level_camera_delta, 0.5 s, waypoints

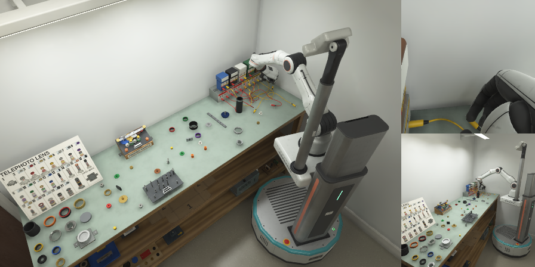R 436 1230 1721, -5 96 28, 100 3 6, 5, tips 24 47 155, 25 86 157, 9 62 106, -14 57 94, -30 56 84. Base. Camera 2110, -5 72 69, 100 7 0

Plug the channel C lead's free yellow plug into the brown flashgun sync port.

R536522469502564496501t500500500i501500500m500500500r500500500l500500500 B500500500
